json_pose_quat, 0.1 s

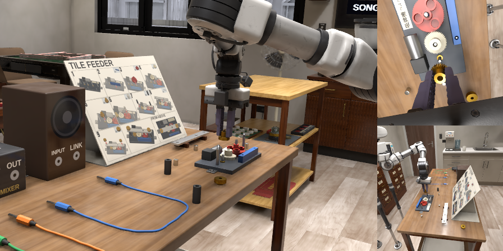R 603 -165 98, 0 0 -100, -99 15 0, 17. Base. Camera 275 961 373, 35 -91 -22, -93 -37 5
{"arm": {"position": [0.603, -0.165, 0.098], "rotation": [0.001, -0.652, 0.758, 0.002], "gripper": 0.017}, "base": [0.000, 0.000, 0.000]}

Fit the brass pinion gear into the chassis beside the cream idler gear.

{"arm": {"position": [0.604, -0.167, 0.076], "rotation": [0.001, -0.652, 0.758, 0.000], "gripper": 0.000}}
